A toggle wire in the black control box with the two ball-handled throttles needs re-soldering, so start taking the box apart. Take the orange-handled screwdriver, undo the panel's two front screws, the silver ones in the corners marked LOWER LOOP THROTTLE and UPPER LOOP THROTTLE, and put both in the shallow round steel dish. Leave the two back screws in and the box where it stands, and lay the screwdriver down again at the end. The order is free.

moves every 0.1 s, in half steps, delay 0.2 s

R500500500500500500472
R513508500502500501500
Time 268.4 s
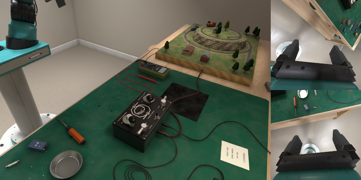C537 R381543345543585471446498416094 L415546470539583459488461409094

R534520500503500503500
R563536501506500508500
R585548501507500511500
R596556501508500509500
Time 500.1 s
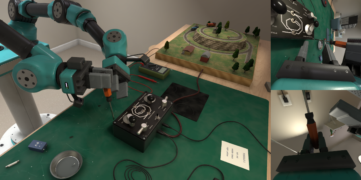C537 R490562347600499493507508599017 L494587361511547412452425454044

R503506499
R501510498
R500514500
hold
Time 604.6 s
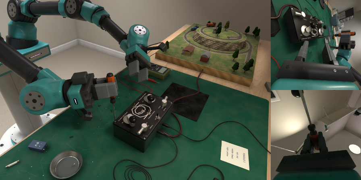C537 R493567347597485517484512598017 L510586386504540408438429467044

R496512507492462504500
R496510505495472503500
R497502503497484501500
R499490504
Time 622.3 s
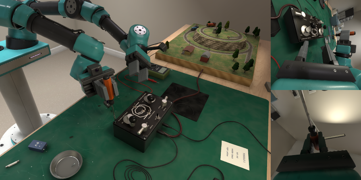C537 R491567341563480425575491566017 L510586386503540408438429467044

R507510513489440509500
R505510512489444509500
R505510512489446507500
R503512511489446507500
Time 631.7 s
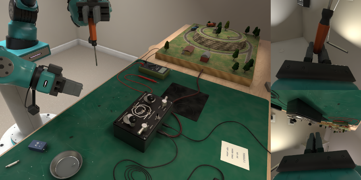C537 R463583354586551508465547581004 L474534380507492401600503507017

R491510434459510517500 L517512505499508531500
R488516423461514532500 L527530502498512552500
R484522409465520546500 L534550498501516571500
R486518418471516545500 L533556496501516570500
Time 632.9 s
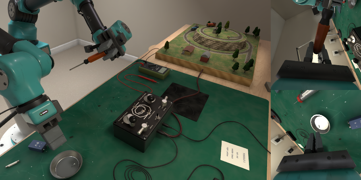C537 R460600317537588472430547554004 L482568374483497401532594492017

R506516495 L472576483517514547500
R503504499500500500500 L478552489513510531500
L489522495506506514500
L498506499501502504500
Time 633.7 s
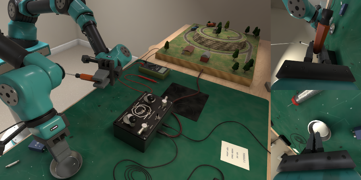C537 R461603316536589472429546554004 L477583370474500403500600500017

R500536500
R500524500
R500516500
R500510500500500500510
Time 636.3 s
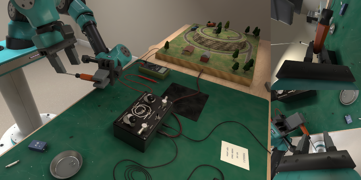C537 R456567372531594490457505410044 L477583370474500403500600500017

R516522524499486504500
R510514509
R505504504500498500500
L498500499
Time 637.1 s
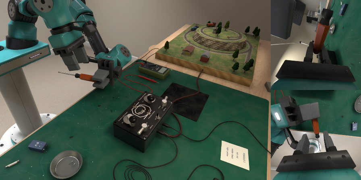C537 R460572379529595492473500404044 L477583370474500403500600500017

R508532496
R511536497
R509532497
R507522498
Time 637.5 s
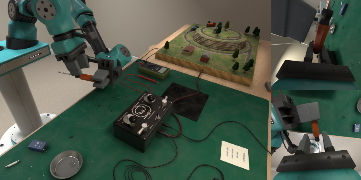C537 R461579378529596492473500404038 L477583370474500403500600500017

R505514497
R503508499500502500462
hold
R500500500500500500500
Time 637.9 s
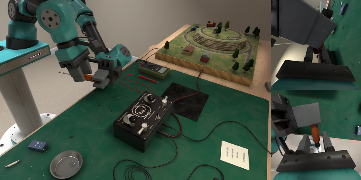C537 R463582378529596492472500404033 L477583370474500403500600500017

hold
hold
hold
hold
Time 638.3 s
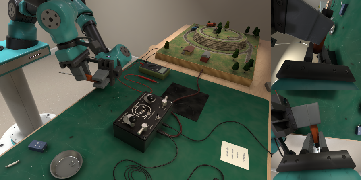C537 R462582378529596492472500404019 L477583370474500403500600500017

hold
L500500500500500500519
hold
hold
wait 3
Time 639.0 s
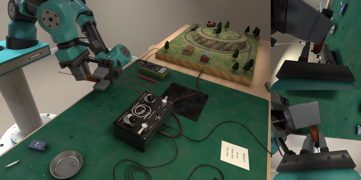C537 R463582378529596492472500404019 L477583370474500403500600500036

L503500509
L509500526
L514500548
L520498571
R499504489500504500500 L521490588
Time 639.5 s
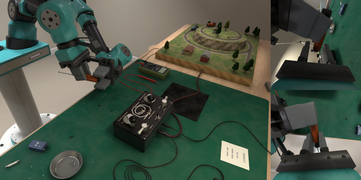C537 R463582378529596492472500404019 L478583374474500403500600500036

R495512469500510500500 L517482600
R491522443500518500500 L512478602
R490530419501528498500 L511476606
R488538404499534497500 L509476593
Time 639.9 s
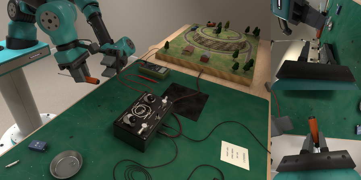C537 R462585371528596490465500406019 L481579397475500403500600500036

R487538402499534497500 L508482569
R488544410499532497500 L505488545
R490554430498526499500
R493564450499520502500
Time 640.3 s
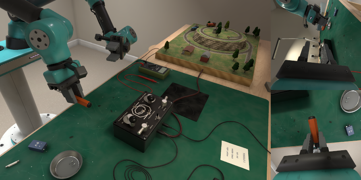C537 R459593350526595483443501418019 L483575413475500403500600500036

R495570475501514503500
R499562496499508502500 L500500500
R500546500
R500530500500500500500
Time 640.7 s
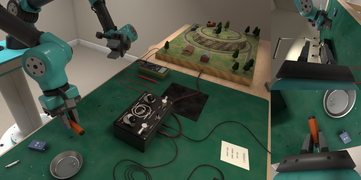C537 R458606343523595481434501425019 L483575414474500403500600500036

R498518499
R500512500
hold
hold
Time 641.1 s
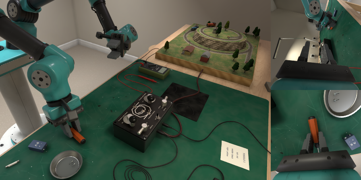C537 R458612343522595480434500425019 L483575414474500403500600500036

R500502500500500500523
hold
hold
R502502501
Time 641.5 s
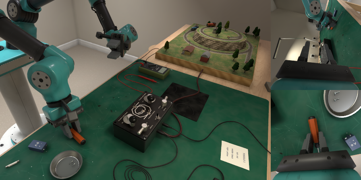C537 R458612343522596481434500425029 L483575414474500403500600500036

R500502500
L500500500
R497494501
R494478505
R491456510
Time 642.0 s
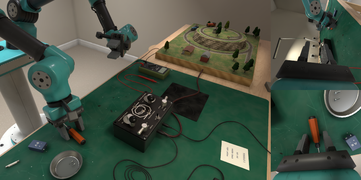C537 R458612343522596481434500425042 L483575414474500403500600500036

R485436514
R476426518
R468424523
R462428528
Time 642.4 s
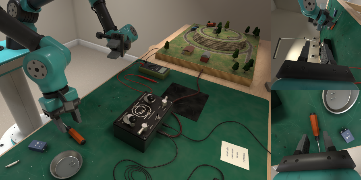C537 R454599346523595480434500425042 L483575414474500403500600500036

R457428531
R458438527
R468452522
R481472513
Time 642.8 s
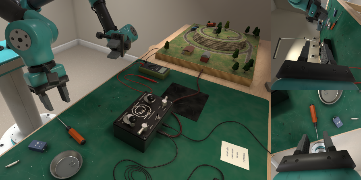C537 R446585352523595480434500425042 L483575414474500403500600500036

R492486506
hold
hold
hold
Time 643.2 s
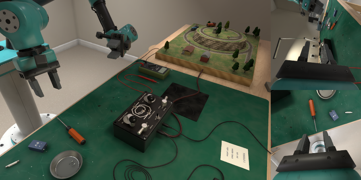C537 R443580354522595480434500425042 L483575414474500403500600500036

hold
hold
hold
hold
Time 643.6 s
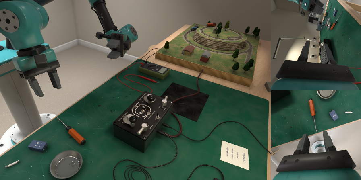C537 R443580354522596481434500425042 L483575414474500403500600500036

hold
hold
hold
hold
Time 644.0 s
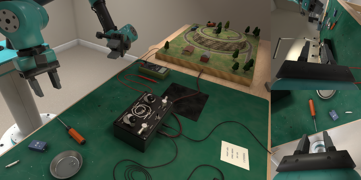C537 R443580354522596481434500425042 L483575414474500403500600500036

done
